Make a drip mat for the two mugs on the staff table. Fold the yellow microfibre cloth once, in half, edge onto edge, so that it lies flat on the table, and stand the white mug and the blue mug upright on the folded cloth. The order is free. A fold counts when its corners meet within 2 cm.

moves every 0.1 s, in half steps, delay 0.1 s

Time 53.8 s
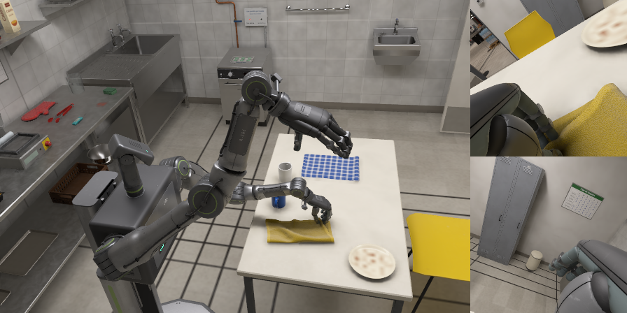C534 R548649473525596511590481461114t518487647i525624648m505625649r485625645l467623622e469675461 L580858613500600500400500495010t518459649i525430649m505433650r485433645l467430630e474824638

Lt500492499i500506500m500507499r500506500l501506500
Lt500496499i500507499m500506499r500506499l501506500
Li500507499m500506500r500505499l500505500
Li500507499
Li500507499m500504499
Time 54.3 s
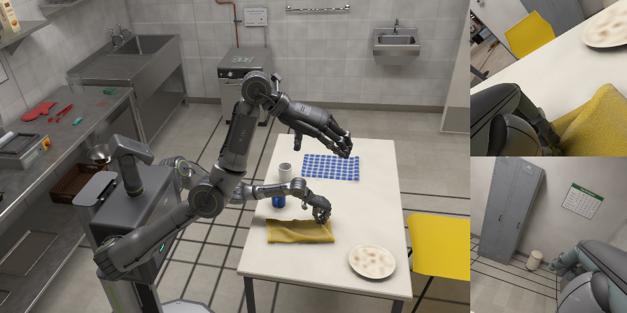C534 R548649473525596511590481461114t518487647i525624648m505625649r485625645l467623622e469675461 L580858613500600500400500495002t518458649i525437650m505440650r485442644l467439630e474824638

Lt500488497m500503498
Lt502476492i499510495m501506496
Lt503465486i498515493m501509495
Lt503463485i498516493m501510495
hold
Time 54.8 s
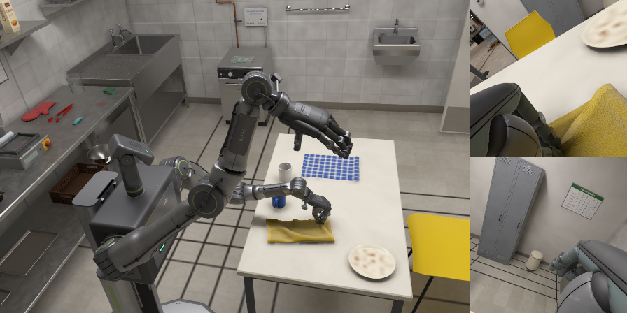C534 R548649473525596511590481461114t518487647i525624648m505625649r485625645l467623622e469675461 L580858613500600500400500495000t518458649i524440649m504441649r485443644l467440630e474824638

L502490500
L507474496
L513460495
L515454494
L511460495
